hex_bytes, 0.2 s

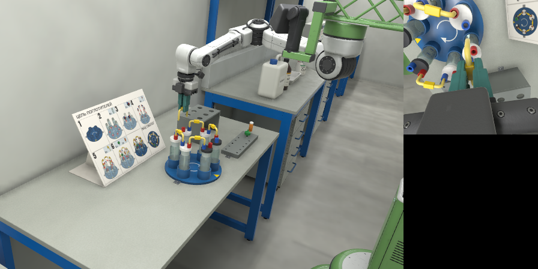R -26 520 1354, 1 100 0, -83 0 55, 12. Base. Camera 1583, 4 42 90, 100 -10 0

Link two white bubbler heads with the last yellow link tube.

8507FA95E7ED813749EA6800800800
